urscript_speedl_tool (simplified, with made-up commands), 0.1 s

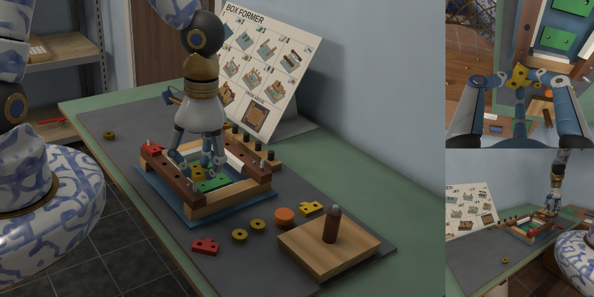R -27 476 727, 0 100 -5, 96 2 27, 30, tips 0 -23 147, 20 12 146, -19 12 147. Base. Camera 609, 2 51 86, 100 -3 0

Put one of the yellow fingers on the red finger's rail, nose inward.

speedl(in_tool([0.067, 0.003, 0.038, 0.02, -0.04, -0.90]), a=5)
rq_move(228)
set_thumb([0.000, 0.000, 0.000])
set_index([0.000, 0.000, 0.000])
set_middle([0.000, 0.000, 0.000])
set_base([0.000, 0.000, 0.00])
